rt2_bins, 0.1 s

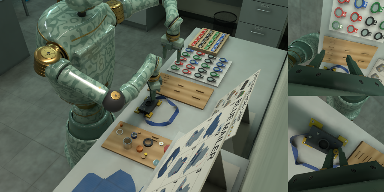R 391 78 42, 0 0 -100, -69 72 0, 17. L 393 285 152, 0 0 -100, 100 -1 0, 68. Base. Camera 898 -881 1049, -37 63 -68, 87 49 -2

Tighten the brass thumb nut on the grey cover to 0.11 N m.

0 128 128 128 128 128 91 235 128 128 128 128 128 128 98 128 128 128
